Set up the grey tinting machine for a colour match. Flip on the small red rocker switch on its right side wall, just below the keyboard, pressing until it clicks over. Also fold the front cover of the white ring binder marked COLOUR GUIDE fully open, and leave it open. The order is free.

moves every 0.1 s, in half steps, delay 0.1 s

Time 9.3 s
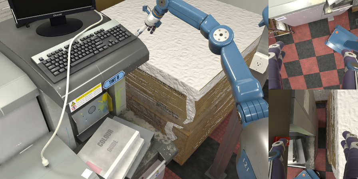C543 R514679545455587521564514576126t500429647i512574647m488574647e597643473 L502643282482597517587507549126t500575645i512426647m488426647e598598277

Rt500493497
R508502487502500500500t500492496
Rt500491496
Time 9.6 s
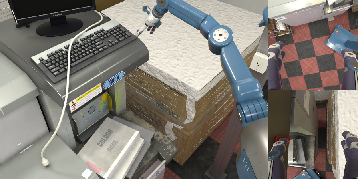C543 R514679545455587521564514576126t500430648i512574647m488574647e596643473 L502643282482597517587507549126t500575645i512426647m488426647e598598277

Rt500490496
R512500490502502498500t500499498i500493500m500493500
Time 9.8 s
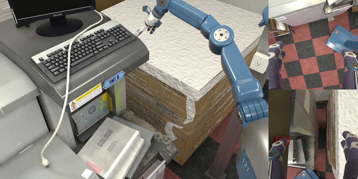C543 R514679545455587521563514576126t500430647i512574647m488574647e597643473 L502643282482597517587507549126t500575645i512426647m488426647e598598277

R525498498506506489500t500508499i500488500m500488500
R540498506511512483500t500510499i500489500m500489500
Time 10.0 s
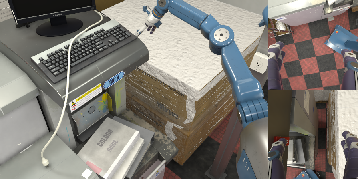C543 R514679545455587522564514576126t500428646i512572647m488572647e597643473 L502643283482597517587507549126t500575645i512426647m488426647e598598277

R545514511506512489500t500510499i500490499m500490499
R545536511496508497500t500507500i500489500m500489500
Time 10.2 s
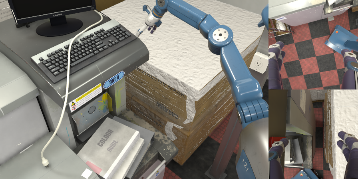C543 R516679547461588526567508574110t500435646i512563647m488563647e597643473 L501643282482597517587507549126t500575645i512426647m488426647e598598277

R541568508486506502500t500506500i500489500m500489500
R535590499479504503500t500506500i500488500m500488500
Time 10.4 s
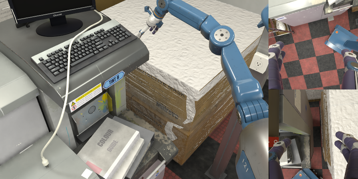C543 R519682549463589527569507572099t500440645i512557647m488557647e598645474 L501643282482597517587507549126t500575645i512426647m488426647e598598277

R519602483475502504500t500507500i500489500m500489500
R503598464475500506500t500507500i500489500m500489500
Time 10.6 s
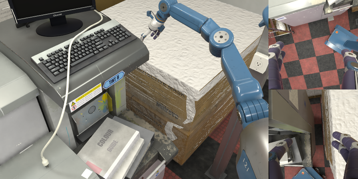C543 R522692550462590520570513570088t500444646i512550647m488550647e598649476 L502643282482597517587507549126t500575645i512426647m488426647e598598277

R495590451475496506500t500508500i500488500m500488500
R490586444475494508500t500509500i500488500m500488500
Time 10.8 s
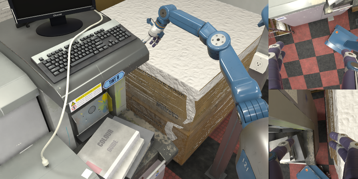C543 R521700549461591514570519569080t500447646i512545647m488545647e598653477 L501643282482597517587507549126t500575645i512426647m488426647e598598277

R487582439475494508500t500509500i500495500m500495500
R485580433472494510500t500509500i500495500m500495500
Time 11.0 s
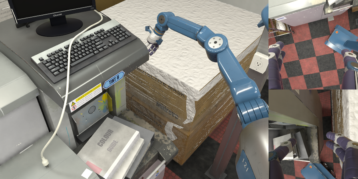C543 R518712543458591503568529568065t500453646i512536647m488536647e597657478 L501643282482597517587507549126t500575645i512426647m488426647e598598277

R482578429472494510500t500511500i500496500m500496500
R483574425472496510500t500501500i500498500m500498500
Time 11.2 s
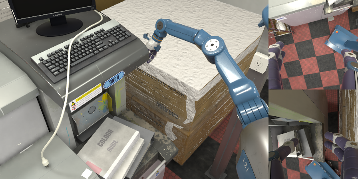C543 R515720537456590493565537566057t500459646i512533647m488533647e595660478 L502643282482597517587507549126t500575645i512426647m488426647e598598277

R483570423472496510500t500508499i500492499m500492499
R483566423472498510500t500505500i500499500m500499500
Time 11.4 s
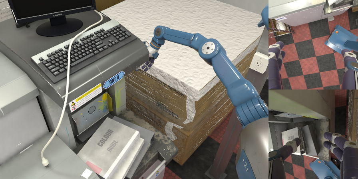C543 R512729531454587484563545563050t500464646i512531647m488531647e593662478 L501643282482597517587507549126t500575645i512426647m488426647e598598277

R481566420472500512500t500509499i500494499m500494499
R481568420474500512500t500502500i500502500m500502500
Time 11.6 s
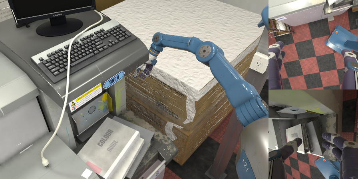C543 R509736524451584475561553559043t500467645i512528646m488528646e590665477 L501643282482597517587507549126t500575645i512426647m488426647e598598277

R483566425474502512500
R481566424476504513500
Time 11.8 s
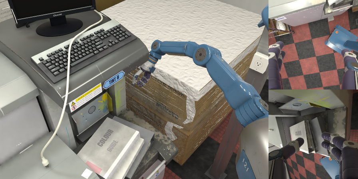C543 R506744516448579467559561553039t500470645i512527646m488527646e587667477 L501643282482597517587507549126t500575645i512426647m488426647e598598277

R479568422476506513500
R479568422478508513500
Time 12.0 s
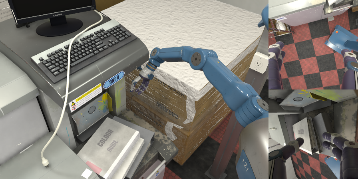C543 R504749511445575462557566548042t500470645i512529646m488529646e583670476 L501643282482597517587507549126t500575645i512426647m488426647e598598277

R479570424480508515500
R480568428482508516500
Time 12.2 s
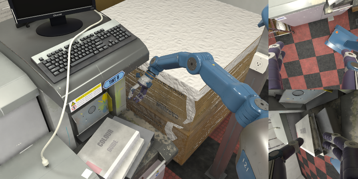C543 R500759502440567456555574539043t500469645i512529646m488529646e579674474 L501643282482597517587507549126t500575645i512426647m488426647e598598277

R483560437484510516500
R488548446488510514500
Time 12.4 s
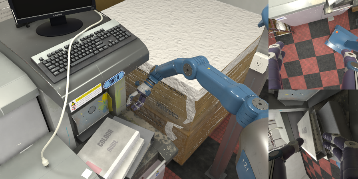C543 R497767495436561454552579532043t500469645i512529646m488529646e575679471 L501643282482597517587507549126t500575645i512426647m488426647e598598277

R492534458492506511500
R496520471495504507500
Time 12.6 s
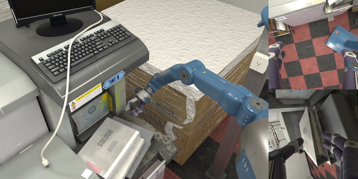C543 R495772489431555453549583526043t500469645i512529646m488529646e571683469 L501643282482597517587507549126t500575645i512426647m488426647e598598277

R500508484
hold
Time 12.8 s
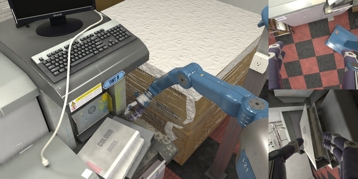C543 R494775486429552453547585524043t500469645i512529646m488529646e569686468 L501643282482597517587507549126t500575645i512426647m488426647e598598277

hold
hold
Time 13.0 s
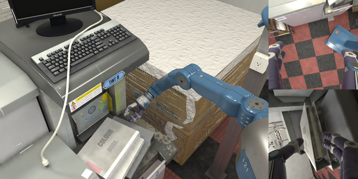C543 R493776486429552453546586523043t500469645i512529646m488529646e569686467 L501643282482597517587507549126t500575645i512426647m488426647e598598277

R506494499
R505496497t500507500i500493500m500493500
R499498492t500503500i500498500m500498500
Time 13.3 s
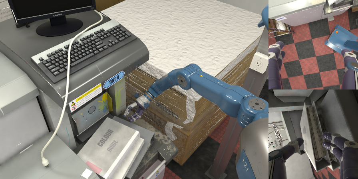C543 R493776486429552453546586523043t500469645i512529646m488529646e569686467 L501643282482597517587507549126t500575645i512426647m488426647e598598277

R492504487t500512497i500491498m500491498
R481508481t500505500i500495500m500495500
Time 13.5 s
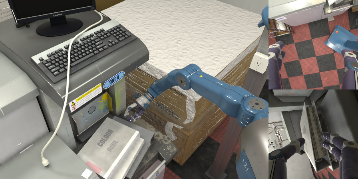C543 R493776485429552453546586523037t500472645i512527646m488527646e569686467 L501643282482597517587507549126t500575645i512426647m488426647e598598277

R473510476
R475508476500502500500t500502501i500497501m500497501
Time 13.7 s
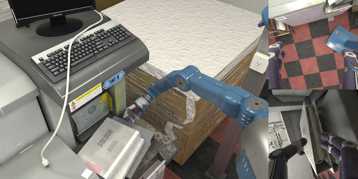C543 R490778484429552453546586523026t500479644i512522646m488522646e567688465 L502643282482597517587507549126t500575645i512426647m488426647e598598277

R481502481t500501500i500499500m500499500
R488500486t500512496i500491497m500491497
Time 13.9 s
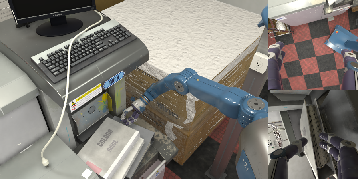C543 R487779481429551453546586523025t500479645i512521646m488521646e565690463 L501643282482597517587507549126t500575645i512426647m488426647e598598277

R492496489t500500501i500499500m500499500
R499488494t500507498i500494499m500494499
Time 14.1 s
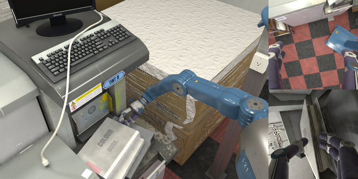C543 R485780480428551453546586523019t500482644i512519646m488519646e563691462 L501643282482597517587507549126t500575645i512426647m488426647e598598277

R502478498504498501500t500497501i500502501m500502501
R504470499509492507500t500497501i500501501
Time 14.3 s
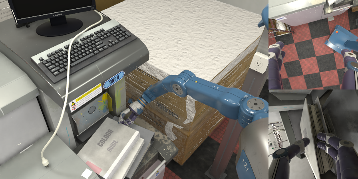C543 R484780479428551453546586523015t500484644i512517646m488517646e563691461 L501643282482597517587507549126t500575645i512426647m488426647e598598277

R505466497514484512500m500502501
R503464494516480514500m500500501
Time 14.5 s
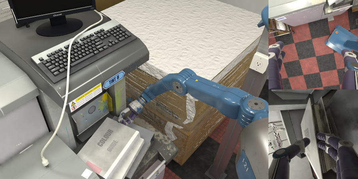C543 R483778479429551452544586526017t500483644i512517646m488518646e563689462 L501643282482597517587507549126t500575645i512426647m488426647e598598277

R503468492514482514500
R502478488511488510500m500498500
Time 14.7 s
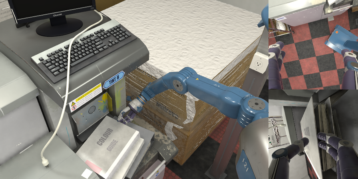C543 R483775479429550451539586532020t500482645i512517646m488520647e563687463 L501643282482597517587507549126t500575645i512426647m488426647e598598277

R500488486505494505500m500497499
R495494481
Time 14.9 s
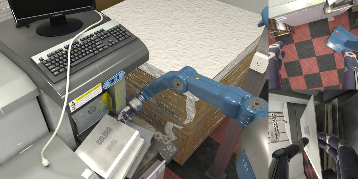C543 R483773477430549448532586539020t500481645i512518646m488520647e563686463 L501643282482597517587507549126t500575645i512426647m488426647e598598277

R491496477m500497499
R493494479m500497499
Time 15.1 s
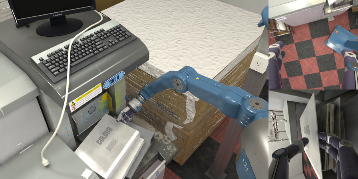C543 R482773476430549448531586540022t500481645i512520647m488520647e563686462 L502643283482597517587507549126t500575645i512426647m488426647e598598277

R500494488502500500500m500496499
Ri500496499
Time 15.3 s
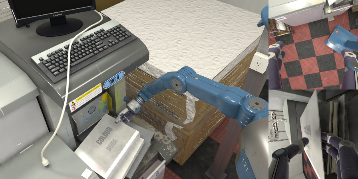C543 R480773474430549448531586540022t500481645i512521647m488520647e562686462 L501643282482597517587507549126t500575645i512426647m488426647e598598277

Rm500495499
Ri500495499
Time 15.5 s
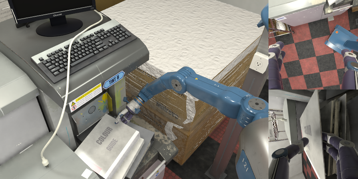C543 R480773473430549448531586540022t500481645i512521647m488520647e561686461 L501643282482597517587507549126t500575645i512426647m488426647e598598277

Rm500495498
Rt500504500i500497499m500497499
